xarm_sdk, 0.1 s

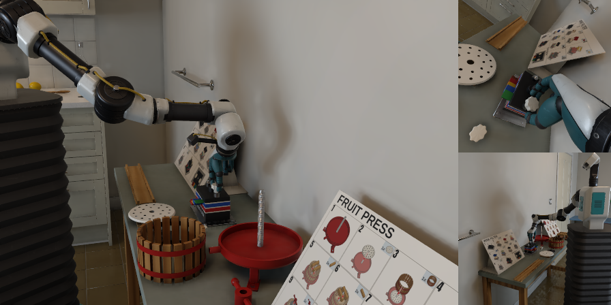R 400 -534 122, 0 0 -100, 58 81 0, 39, tips 15 20 124, 24 74 125, 6 74 126, -10 41 66, -22 40 59. Base. Camera -539 -1436 596, 71 65 -27, 68 -74 1
arm.set_servo_cartesian([400.4, -533.9, 121.8, 179.9, -0.3, 144.5])
arm.set_gripper_position(347)
arm.move_thumb(14.5, 19.8, 124.1)
arm.move_index(23.6, 73.6, 125.5)
arm.move_middle(6.5, 74.3, 125.5)
arm.move_ring(-9.7, 40.8, 65.5)
arm.move_little(-21.5, 39.5, 59.2)
base.move(0.0, 0.0, 0.0)

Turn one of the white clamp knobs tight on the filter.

arm.set_servo_cartesian([400.7, -534.1, 121.7, 180.1, 0.1, 144.0])
arm.set_gripper_position(242)
arm.move_thumb(14.5, 29.8, 124.1)
arm.move_index(23.6, 62.6, 125.5)
arm.move_middle(6.5, 63.3, 125.5)
arm.move_ring(-9.8, 40.8, 65.7)
arm.move_little(-21.3, 39.6, 59.2)
base.move(0.2, -0.1, 0.0)
